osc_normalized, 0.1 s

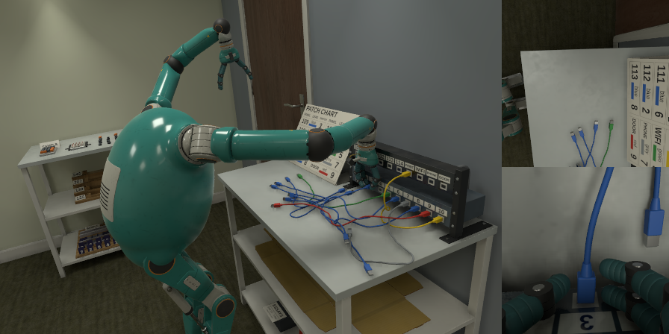R 601 -405 857, 9 2 -100, 18 98 3, 23, tips 0 -20 145, 12 19 147, -12 20 147. L 457 206 1234, 17 5 -98, 95 -27 15, 126, tips 0 75 145, 12 -74 147, -12 -74 147. Base. Camera -367 -1173 1413, 49 80 -35, 82 -56 -11

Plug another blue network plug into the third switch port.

[-0.038, 0.009, 0.071, 0.000, 0.000, 0.043, 0.59, 0.000, 0.000, 0.000, 0.000, 0.000, 0.000, 0.000, 0.009, 0.002, 0.000, 0.000, 0.000, 0.000, 0.000, 0.000, -1.00, 0.000, 0.000, 0.000, 0.000, 0.000, 0.000, 0.000, 0.000, 0.000, 0.000, 0.000, 0.000]
